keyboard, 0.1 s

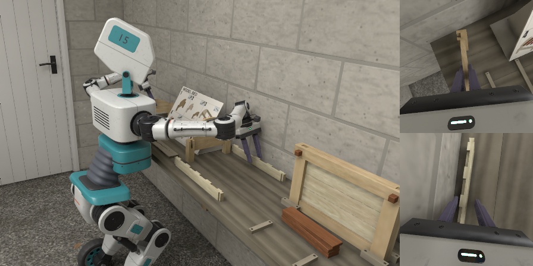R 300 690 1489, 31 93 -22, -84 16 -52, 52. L -273 617 2112, 39 91 11, 28 0 -96, 12. Base. Camera 731, 2 36 93, 100 -4 0

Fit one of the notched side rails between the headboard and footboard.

R> d1 f3 L> x12
